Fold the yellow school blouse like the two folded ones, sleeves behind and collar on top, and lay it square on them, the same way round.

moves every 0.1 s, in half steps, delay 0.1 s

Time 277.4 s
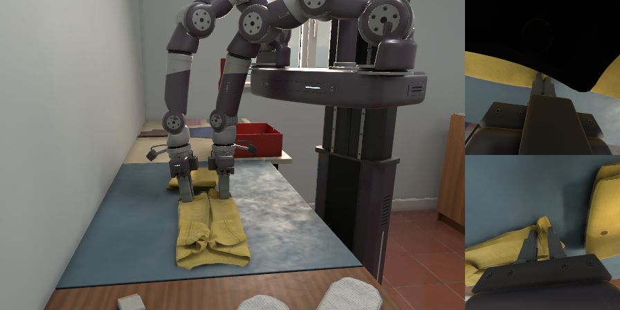C514 R471592501515599498507501600023e479468511 L497592507500600495485505599005e521471497

R502504492
R502504492498500499491
R502504492498500499491
R504502493500500500495
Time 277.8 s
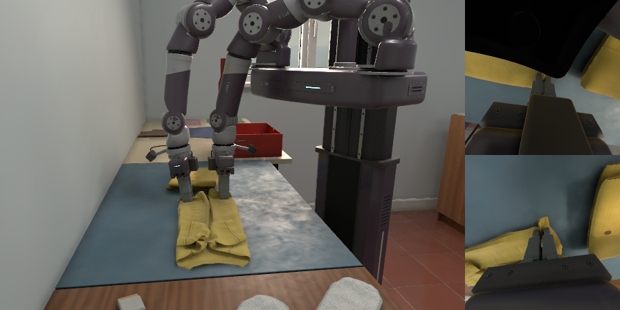C514 R471592500515599498507501600008e479468510 L497592507500600495485505599005e521471497

R503504495
hold
R503502499
hold
R503502499498500499525
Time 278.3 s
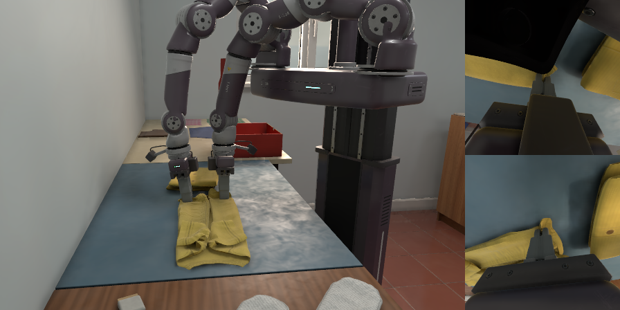C514 R471592499515599498507501600003e479468509 L497592507500600495485505599005e521471497

R502498504
R502492508500502500517
R501482514498502503500
R502474517494504506505e517474526
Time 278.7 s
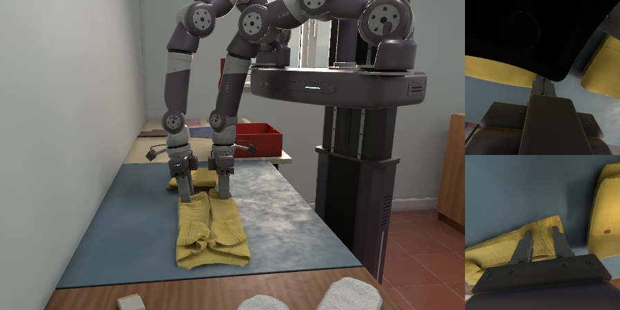C514 R471591500515599498507501600039e479468510 L497592507500600495485505599005e521471497

R502472517493508508500e532478537
R502478517494510506500
R502488513495510504500
R499496509497508501500
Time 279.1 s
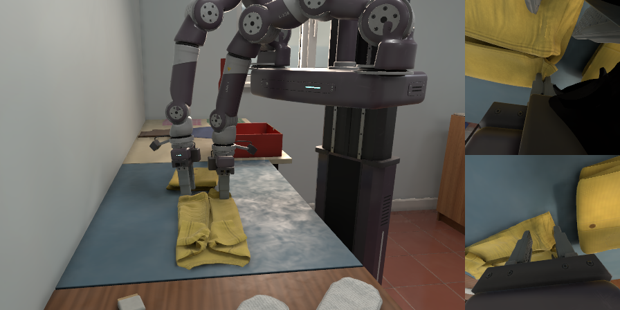C514 R471586504510599492513507599044e484463516 L497592507500600495485505599005e521471497

R499500506498510499500
R500502504498510499500
R502502501
hold
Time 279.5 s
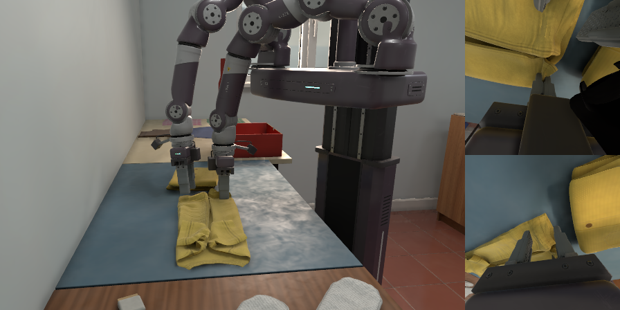C514 R471586505510599490519508598044e486464519 L497592507500600495485505599005e521471497

hold
hold
R501508503500506500500
R499518506498512499500
R499520506
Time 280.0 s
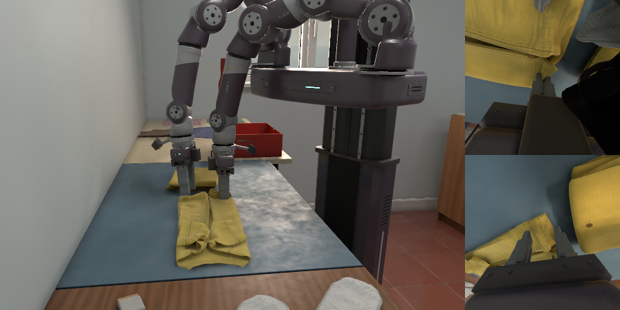C514 R471587505510599490521508597044e486465520 L497592507500600495485505599005e521471497

R501520503
R501516498
R503512499
R503506499
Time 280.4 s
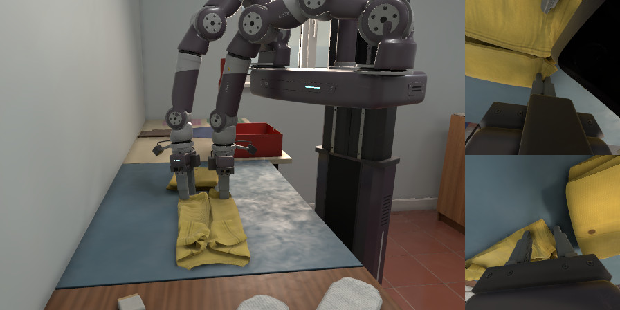C514 R470592506510599488524509597044e487469521 L497592507500600495485505599005e521471497

hold
R501502498500500500500
hold
hold
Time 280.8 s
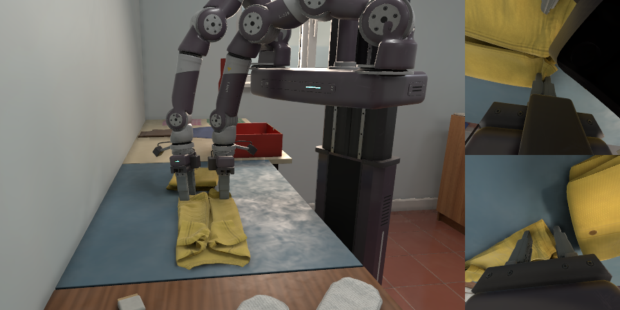C514 R470592506510599489525508597044e487470521 L497592507500600495485505599005e521471497

R502502497498502499493
R501502494498502499490
R499502490498502499494
R500504488497502501490
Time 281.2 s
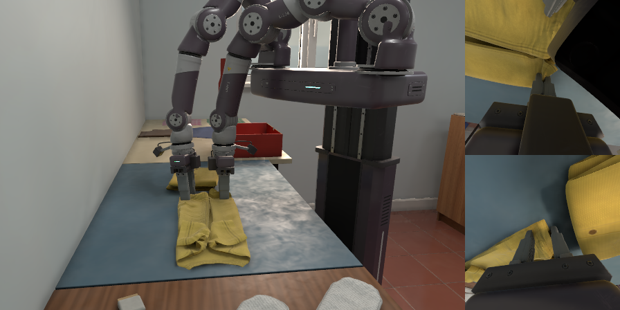C514 R471592506510599489525508596035e486470520 L497592507500600495486505599005e521471497

R500504488497504501500
R502504489497504498490
R503504488
R502504489496502500491
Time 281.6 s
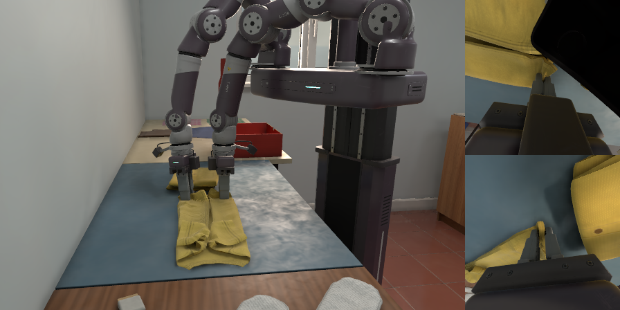C514 R470592504510599488528509596017e486470520 L497592507500600495486505599005e521471497

R500504488496502500492
R502504489498504499495
R501504491498502499500
R500504496
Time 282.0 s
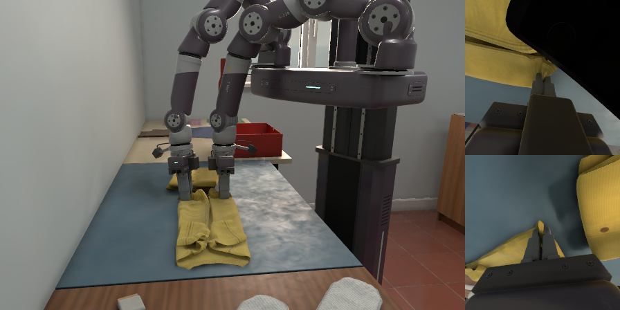C514 R470592503510599486530510595009e487471519 L497592507500600495486505599005e521471497

hold
hold
hold
hold
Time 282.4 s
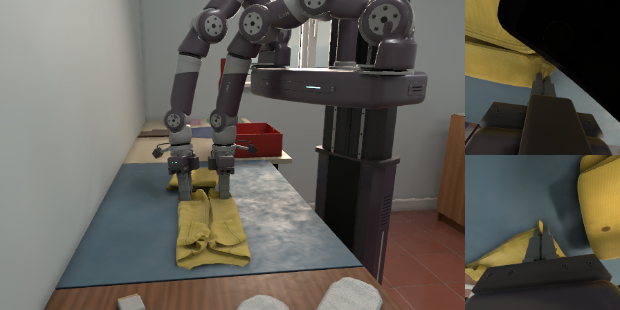C514 R470592502510598486530511595006e487471520 L497592507500600495486505599005e521471497

hold
R503494499 L505496496
R503484499503498499500 L505486496503500499500
R503476502505498499500e487474490 L504478498e499488495
R503470502506498497500 L503472499502500501500
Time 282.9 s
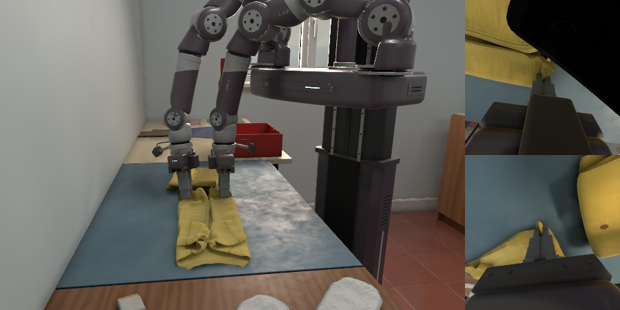C514 R470591502511598486529510595005e487470520 L497591507500600496486504599005e521470497

R503468502506498497500 L501468503503502502500
R503468502506498497500 L502468504
R502466504506498497500 L501464505503500499500
R501464505506496497500 L501464505503500499500
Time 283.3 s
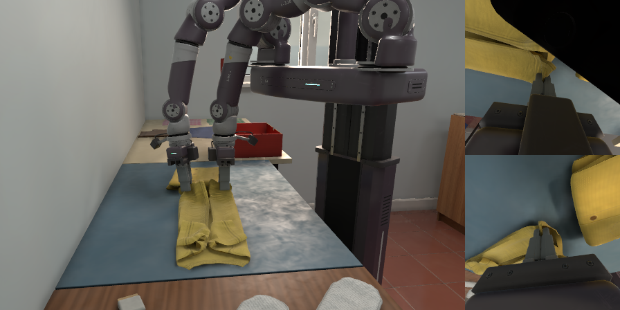C514 R470584503513599491528505596005e485463518 L497584507500600498486502599005e522464496

R500464507507496495500 L500464507
R501462510509496496500 L501464510502500501500
R502462513509496496500 L499464513
R501464514508496498500 L501464514
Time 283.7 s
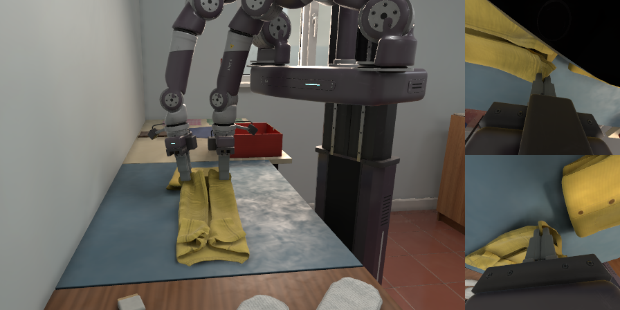C514 R470577504516599496526500597005e485456517 L497577509500600499486501599005e523457496

R502464513506496497500 L501462514
R500464512506496497500 L500462512
R501464510506496497500 L500464512
R501466510508498498500 L501466510
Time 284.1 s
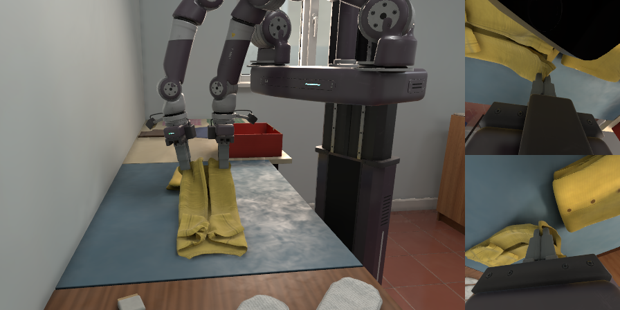C514 R470569508518598502523494597005e485450517 L496569512500600500486500599005e525451497

R501468510507496500500 L501468510
R501470510505496499500 L500470507
R502470508504498498500 L499472509
R503474506504498498500 L500476507
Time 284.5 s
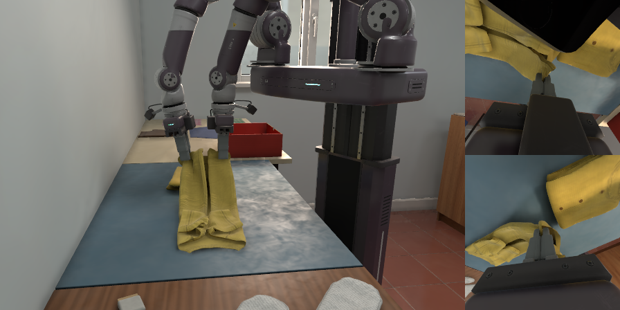C514 R470563510518598506520490597005e487444518 L496563513500600500486500599005e526445497

R502484504 L502484504
R502494501
hold
hold
hold
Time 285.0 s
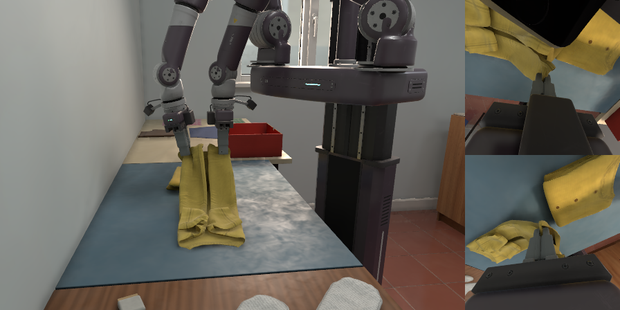C514 R470560510519598508519488597005e488442518 L496560514500600500486500599005e527443497

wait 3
R504496489502498501500 L505498487
R505494475 L506496473
R507494465502498501500 L507494465
R508494463502498501500 L507492465
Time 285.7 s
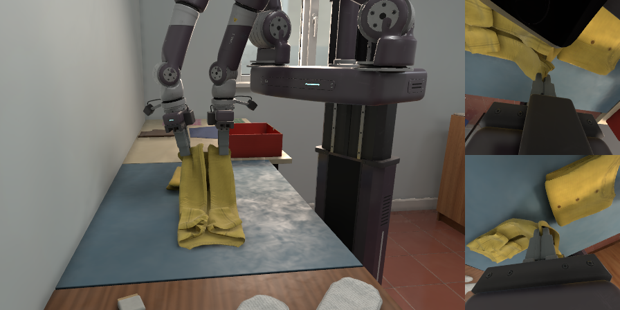C514 R470559508519598509519487597005e488442517 L496560512500600500486500599005e527442495

R508494463503496502500 L508492463
R507494460 L509494461500500500500
R506494457502498501500 L509494457
R505492455502496501500 L508492454
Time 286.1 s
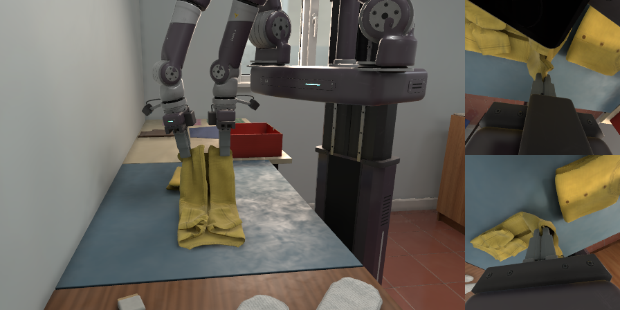C514 R471558500518598512517485598005e490442511 L498559504500600500486500599005e526440491

R508492454502496501500 L508492454501500503500
R507492451501496503500 L509492452
R507494451501496503500 L510494450501500505500
R508494449502496501500 L508494449501500505500
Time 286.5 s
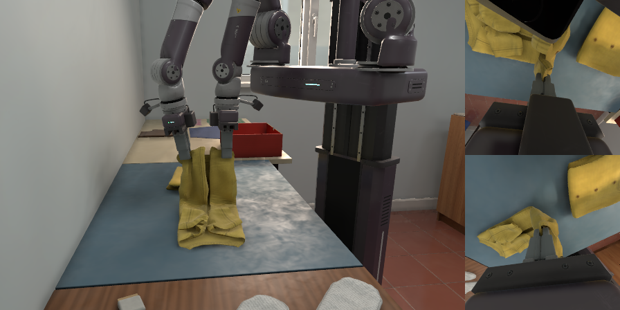C514 R472557490516598513514484598005e492442505 L499557494498600501486499599005e526436484

R507498448502496501500 L508496449500500507500
R507500448501496503500 L507500448500500507500
R507506448 L509506448500500507500
R507510448498498503500 L509510448500500507500
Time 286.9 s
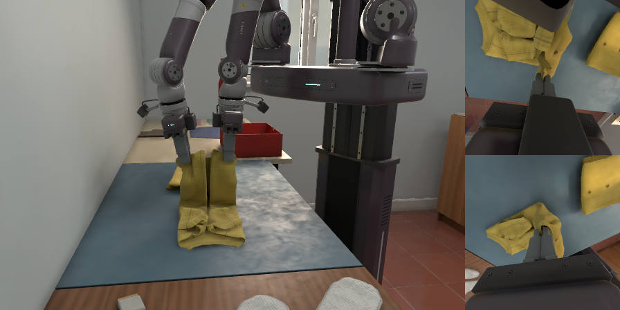C514 R473557481515598515512483598005e493445499 L500557485494600502486498599005e526434477

R508514449498496503500 L508514449499500509500
R507516451498496503500e500518463 L507518451e499506481
R508520454501496503500 L509522452501500505500
R507524456500496504500 L506524453501500505500
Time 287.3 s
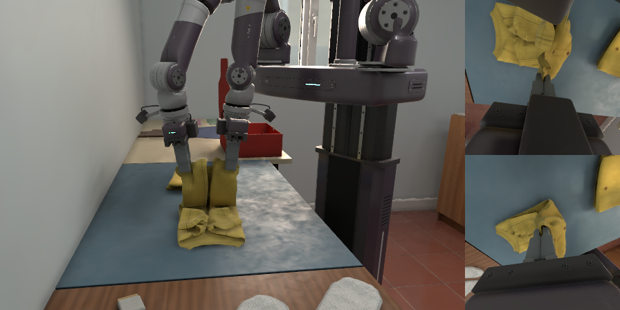C514 R474560468512598515509484598005e494449492 L502560473489599502486497599005e525436470

R506530457500496504500 L504528456503500506500
R505532459500496504500 L504530461504500505500
R505534464500496504500 L507532465504500505500
R504532465500498504500 L507532467505500503500
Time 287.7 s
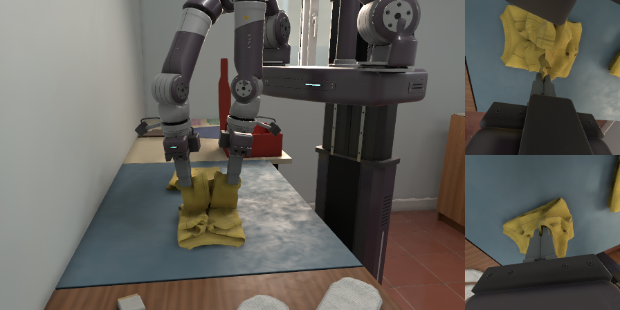C514 R475565460510598517507483598005e495456485 L503566464485599503487495599005e521441462

R505532468500498504500 L506532469505500503500
R504530472501498505500 L505530471505500503500
R503528474501500505500 L504528472506500501500
R503526474 L503526474506500501500
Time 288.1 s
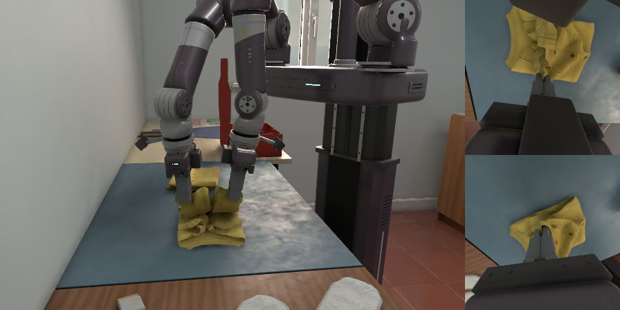C514 R476573452506598518506482598005e496464480 L504574456483598508487490599005e519448453

R504526477501500503500 L505526480506500501500
R504524481502498504500 L504524481506500501500
R505522484 L503522483506500501500
R504520486501500503500 L504518486506500501500
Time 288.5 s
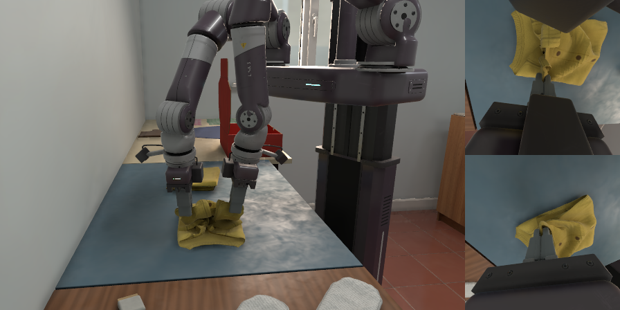C514 R477579447504598519506480598005e497472477 L504579451483598512487485598005e517454445

L502510492
R503502499
hold
hold
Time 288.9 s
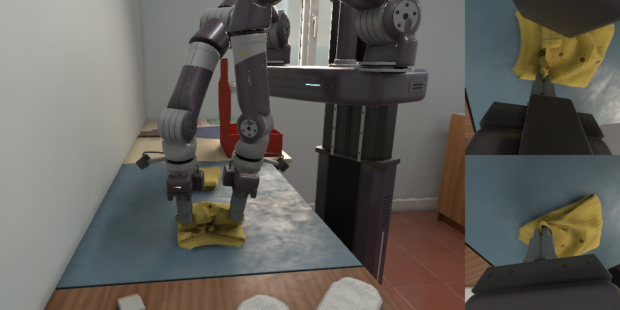C514 R477582445502598520507480598005e498475475 L504582449482597515487482598005e517457441

hold
hold
hold
L502498504
hold
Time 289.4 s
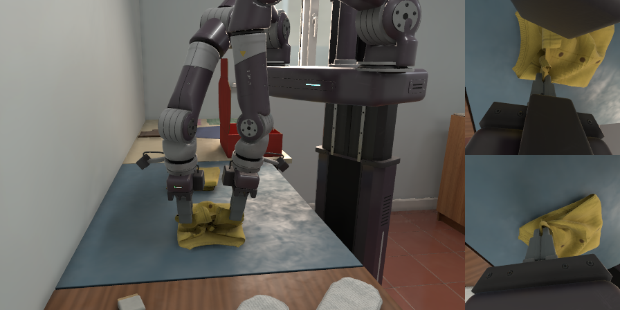C514 R477582445502598520507480598005e498475475 L504582449482597515487482598005e517457442

hold
hold
hold
R500506496 L502506497
R502512489502500501500 L502512489502502501500
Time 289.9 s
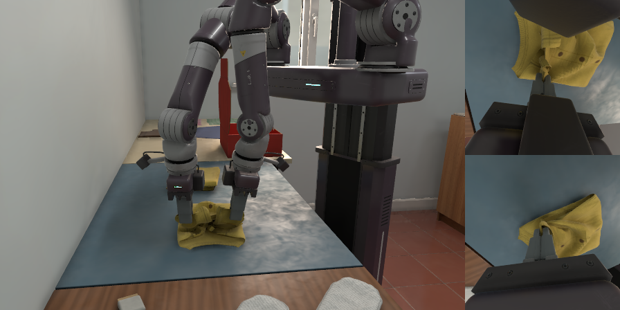C514 R477582445502598520507480598005e498475475 L504582449482597515487482598005e517457442

R504516486501500503500e502524485 L504516486504502500500
R504518486501500503500 L505518484504500500500
R504516486501500503500 L504518486
R504512486501500503521e501518487 L501514487502500501521
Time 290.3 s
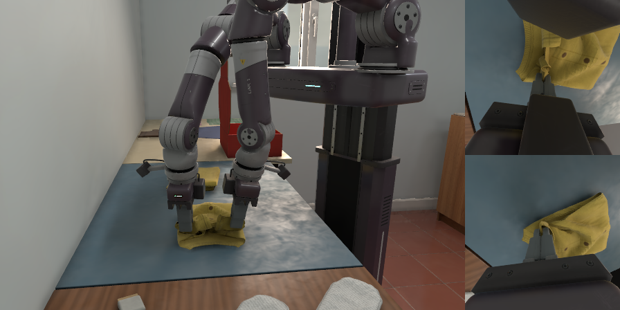C514 R477586442501598521507479598005e499480473 L505586446482597518488480597005e517461438

R504506486 L504506486502500501500
R503498483500498500533 L504498481502500501527
R503486479500496500500e501496487 L504486481
R505480484501492498503e500484484 L503478483500500500503
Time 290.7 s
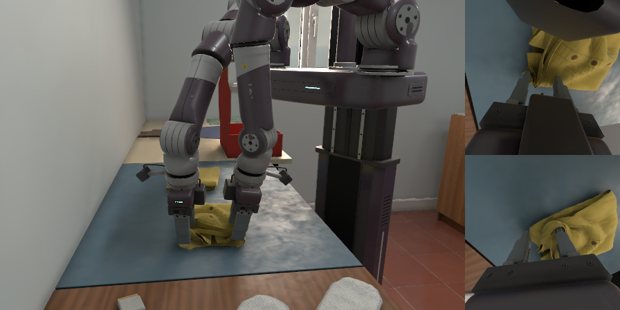C514 R478587438500598521507479597050e499483471 L505587443482596519488479597049e518463433

R504472489499490497500e496472484 L504470486
R502468492499492497500 L504470489
R501478498 L505480496
R502490501500498500500
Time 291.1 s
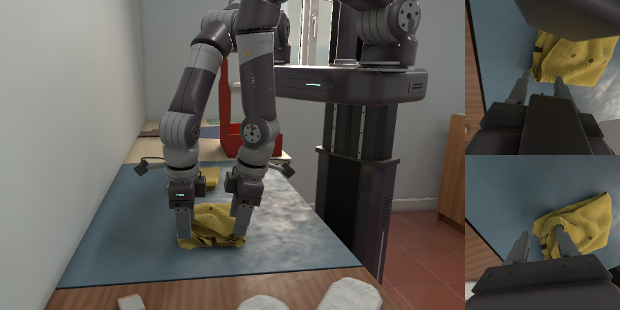C514 R478582435501598521501479598053e499477468 L506582439481596519488479597052e519457430

hold
hold
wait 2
R500498504
hold
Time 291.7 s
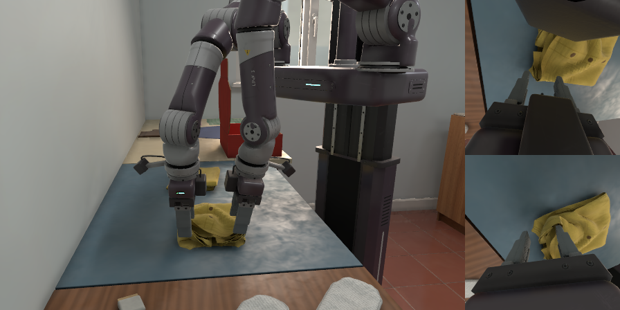C514 R479581435500598522500478598053e499477468 L506581439482596519488479597052e519457430

hold
R501498503
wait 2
R504494493497500501500
R505492484
R504488481498500499500
